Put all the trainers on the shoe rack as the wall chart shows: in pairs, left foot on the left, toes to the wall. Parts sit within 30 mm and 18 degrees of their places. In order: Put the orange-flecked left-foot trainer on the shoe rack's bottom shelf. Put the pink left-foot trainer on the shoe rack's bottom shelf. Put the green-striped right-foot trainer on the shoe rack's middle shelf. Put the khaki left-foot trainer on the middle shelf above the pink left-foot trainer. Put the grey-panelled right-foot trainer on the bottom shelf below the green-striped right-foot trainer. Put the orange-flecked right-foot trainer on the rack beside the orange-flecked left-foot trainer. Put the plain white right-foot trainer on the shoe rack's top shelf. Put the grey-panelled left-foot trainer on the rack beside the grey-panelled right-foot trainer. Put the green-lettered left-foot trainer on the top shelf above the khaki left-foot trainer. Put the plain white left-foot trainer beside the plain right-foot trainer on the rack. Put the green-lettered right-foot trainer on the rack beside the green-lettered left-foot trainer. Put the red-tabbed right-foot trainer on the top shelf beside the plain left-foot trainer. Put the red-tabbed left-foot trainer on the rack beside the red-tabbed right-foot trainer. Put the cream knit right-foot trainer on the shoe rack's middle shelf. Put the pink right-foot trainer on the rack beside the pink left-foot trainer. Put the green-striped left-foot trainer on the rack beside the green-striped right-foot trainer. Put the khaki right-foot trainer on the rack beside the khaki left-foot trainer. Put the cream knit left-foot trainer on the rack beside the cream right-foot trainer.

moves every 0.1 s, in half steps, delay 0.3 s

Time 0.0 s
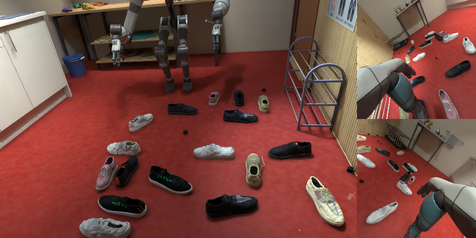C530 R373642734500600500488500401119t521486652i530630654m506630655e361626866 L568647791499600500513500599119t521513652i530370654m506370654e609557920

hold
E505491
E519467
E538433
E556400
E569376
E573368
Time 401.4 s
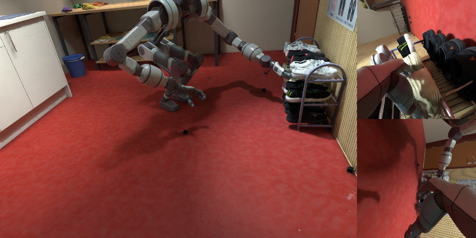C530 R516715670556567451566500576108t521493653i530622655m505622654e393602636 L713703725594529481520500598094t522500654i529387655m506386654e612644850

L431468515e505458549
L407484518m500498500e491472550
L394492521t500502500i500498500m500498500e481478551
L388496523t500505500i500495500m500494500e477482549
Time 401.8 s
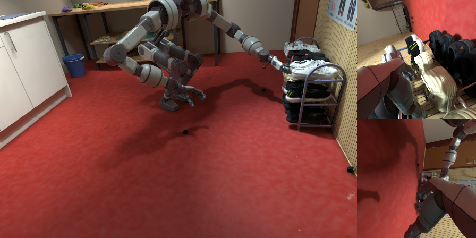C530 R516715670556567451566500576108t521493653i530622655m505622654e393602636 L707693726594530481520500598096t521500653i530384655m506384654e617633857

L389500525500502500500m500495500e477484547
L392508528500508500500e475484548
L394516531500512503500
L397524534501516504500
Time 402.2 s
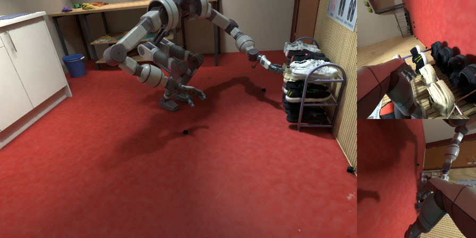C530 R516715670556567451566500576108t521493653i530622655m505622654e393602636 L685692731593530481520500598105t521505653i530379655m506380654e614628867

L398530535502518506500
L397532537502520506500e479474540
L398530538502520506500e482472537
L398532538502520506500e482474534
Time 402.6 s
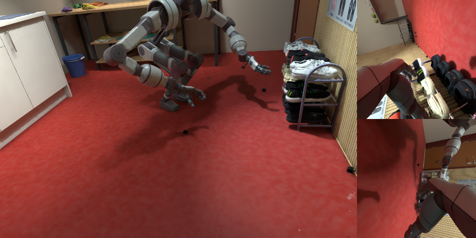C530 R516715670556567451565500576108t521493653i530622655m505622654e393602636 L662695738590533472529500596108t521506653i530378655m506378654e609624877

L398532538504520507500
L401530538504518507500
L399532540504518505500
L399532540504520505500
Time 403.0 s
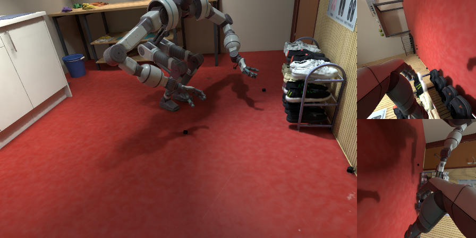C530 R516715670556567451565500576108t521493653i530622655m505622654e393602636 L640702745584537461542500591108t521506653i530378655m506378654e605618885

L399530540504520505500e493480517
L401530541505518506500e496480514
L404530539505518506500
L417524532502516506500
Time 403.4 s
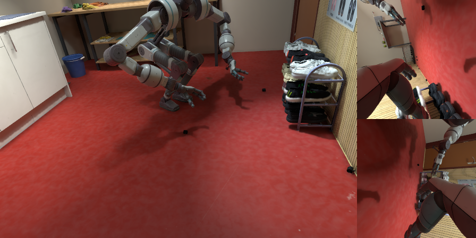C530 R516715670556567451565500576108t521493653i530622655m505622654e393602636 L618708753576542451554500584108t521506653i530378655m506378654e601614891

L437518525501512504500
L463512516
L485506507501504502500
hold
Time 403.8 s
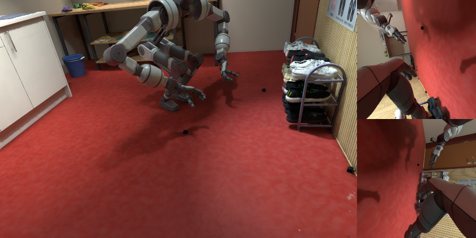C530 R516715670556567451566500576108t521493653i530622655m505622654e393602636 L599714761568546443564500577108t521506653i530378655m506378654e600611894

hold
hold
hold
hold
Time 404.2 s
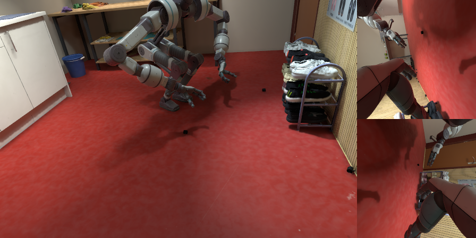C530 R516715670556567451566500576108t521493653i530622655m505622654e393602636 L595715762567547442566500575108t521506653i530378655m506378654e599610895

hold
hold
hold
hold
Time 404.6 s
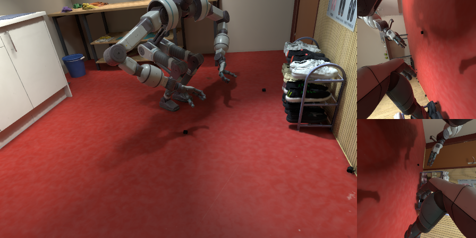C530 R516715670556567451566500576108t521493653i530622655m505622654e393602636 L595715762566547442566500575108t521506653i530378655m506378654e600610894

hold
hold
hold
